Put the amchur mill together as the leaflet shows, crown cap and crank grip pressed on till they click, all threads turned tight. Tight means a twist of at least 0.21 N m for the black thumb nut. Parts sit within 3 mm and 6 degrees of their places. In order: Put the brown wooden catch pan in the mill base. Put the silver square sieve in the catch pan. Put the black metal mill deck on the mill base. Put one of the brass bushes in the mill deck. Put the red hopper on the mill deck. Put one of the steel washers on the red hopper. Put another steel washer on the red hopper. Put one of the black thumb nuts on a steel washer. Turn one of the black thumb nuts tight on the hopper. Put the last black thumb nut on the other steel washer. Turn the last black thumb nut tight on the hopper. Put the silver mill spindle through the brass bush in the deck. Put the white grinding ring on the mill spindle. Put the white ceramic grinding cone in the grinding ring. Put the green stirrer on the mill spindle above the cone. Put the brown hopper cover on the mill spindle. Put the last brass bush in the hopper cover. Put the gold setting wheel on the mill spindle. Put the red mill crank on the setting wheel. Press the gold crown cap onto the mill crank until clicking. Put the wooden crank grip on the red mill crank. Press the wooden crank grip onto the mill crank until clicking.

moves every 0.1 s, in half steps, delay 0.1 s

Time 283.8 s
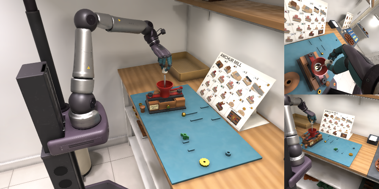C530 R524620526502600498567497426016t515530624i524560626m506562625r490543556l478541551e436546491

R498514498498500498500
R498514498
R498512498
R498508498
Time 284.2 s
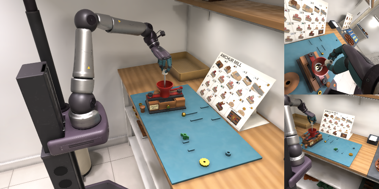C530 R524623526503600497567496426016t515530624i524560626m506562625r490543556l478541551e436546492

R498506498
R498504498
R498504498
R498504498
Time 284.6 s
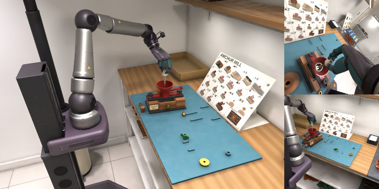C530 R524625526503600497567495426016t515530624i524560626m506562625r490543556l478541551e436547493

R498506496
R498508496
R498510496
R498510498
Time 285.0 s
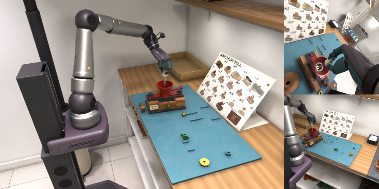C530 R524626526503600497567495426016t515530624i524560626m506562625r490543556l478541551e437547493

R498512498
R500512498
R500512496
R500510496
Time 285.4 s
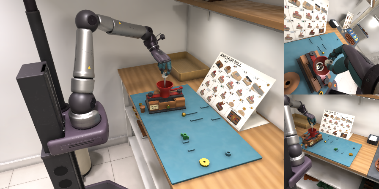C530 R524628526503600497567495426016t515530624i524560626m506562625r490543556l478541551e437547494

hold
R498504498
R498500498
hold
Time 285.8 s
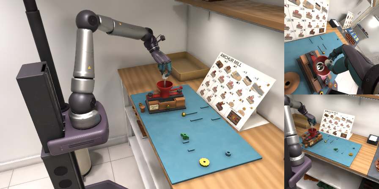C530 R525629526503600497567495426016t515530624i524560626m506562625r490543556l478541551e437547494

hold
R498514498
R498530498
R498546498
R498554496
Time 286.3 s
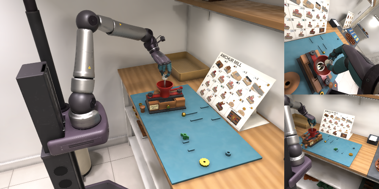C530 R524631526503600497567495426016t515530624i524560626m506562625r490543556l478541551e437548495

R498558496
R498560496
R498554498
R498546498t501507498i499495498m499497499
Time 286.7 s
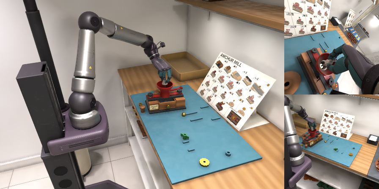C530 R524640526503600497567495426016t515530624i524560626m506562625r490543556l478541551e438550499

R498530498t500502500i500498500m500499500
Rt500499500i500501500m500501500
Rt500497500i500504500m501503500
Rt500497500m500504500
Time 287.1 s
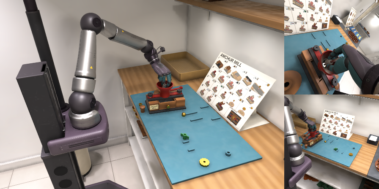C530 R524646526503600497567495426017t515529624i524560626m506562625r490543556l478541551e439552501

Rt500499500i500506500r500498502l500499502
Rr500499504l500499503
Rr500497504l501498506
R500494496r500499506l501500504
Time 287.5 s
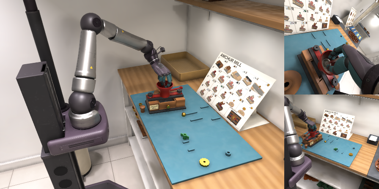C530 R524647526503600497567495426024t515527624i524566626m506566625r490542558l478540552e439552501

R500472498r500499503l501500502
R500442498r500500502l500500502
R498402498r500500502
R500376490500502500500t500496500i500504500m500504500l500500502
